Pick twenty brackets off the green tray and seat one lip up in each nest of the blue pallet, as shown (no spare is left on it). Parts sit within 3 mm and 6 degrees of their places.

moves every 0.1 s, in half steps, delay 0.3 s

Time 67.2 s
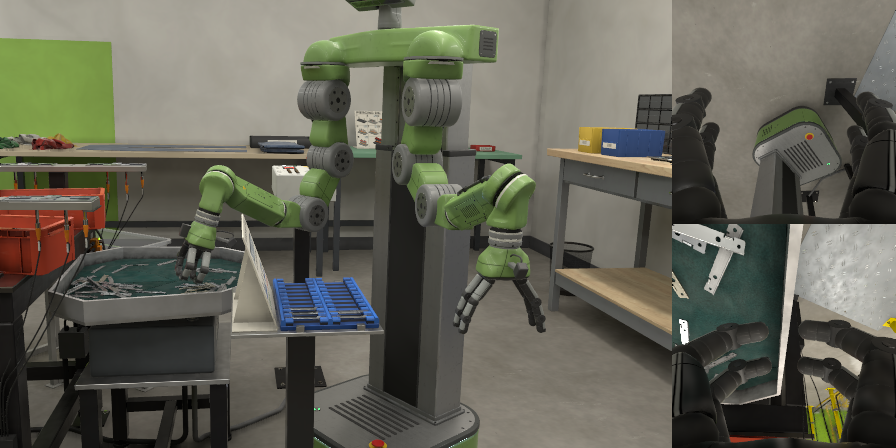C511 R407611642470594487541500409023t518480631i518520631m482520630r482480631e481576699 L578600541500600500401500490126t518574647i518426647m482426647r482574647e560555614

R444500628501478501500
R455500630501478501500
R461500633501478501500
R461498633501478501500
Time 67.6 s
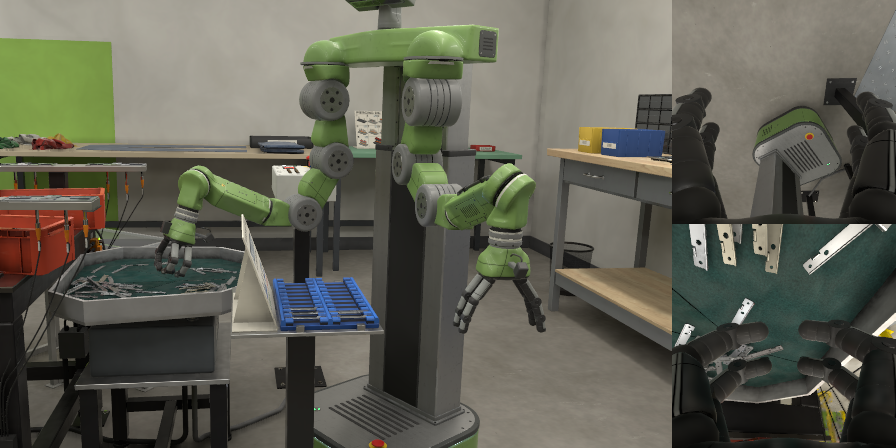C511 R391612665472594480556499417023t518480631i518520631m482520630r482480631e477576703 L578599541500600500401500490126t518574647i518426647m482426647r482574647e560555614

R463498634501478501500
R463500634501478501500
R462500632501480499500
R462500632501482499500
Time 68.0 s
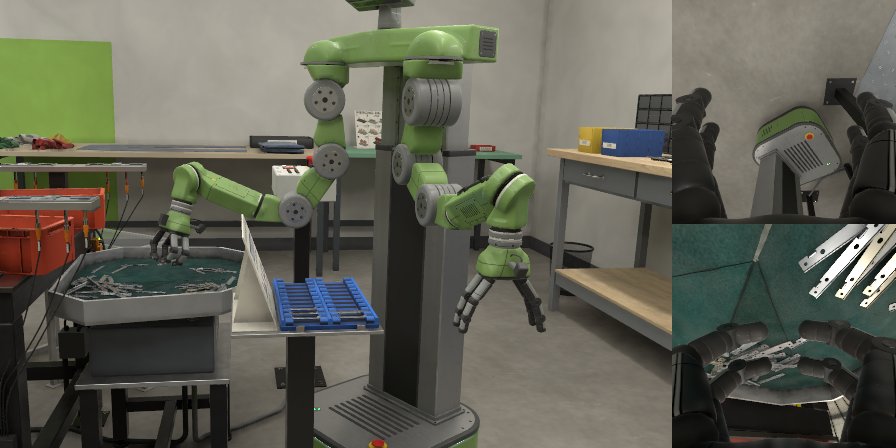C511 R382613696476594475570500429023t518480631i518520631m482520630r482480631e471574710 L578599541500600500401500490126t518574647i518426647m482426647r482574647e560555614

R462504632501482501500
R464510630501484501500
R466520624503486500500
R469528613503488500500
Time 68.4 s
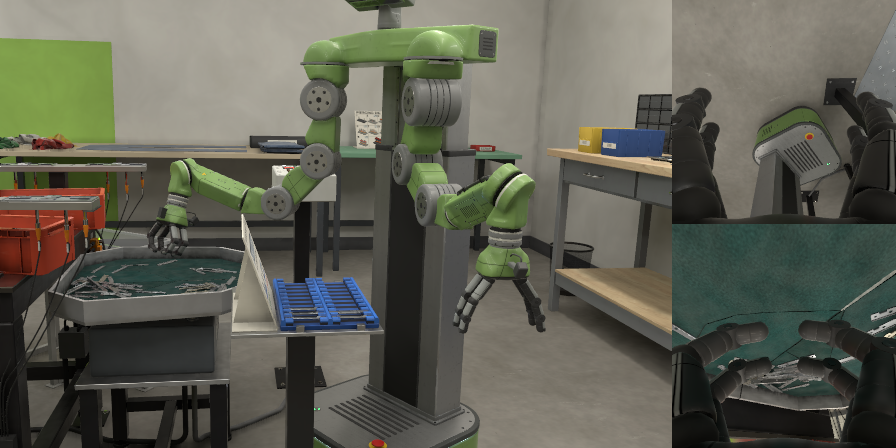C511 R375613720479594472579499438023t518480631i518520631m482520630r482480631e462571717 L578599541500600500401500490126t518574647i518426647m482426647r482574647e560555614

R479534581501492501500
R488532549503496503500
R495520520
R499506504
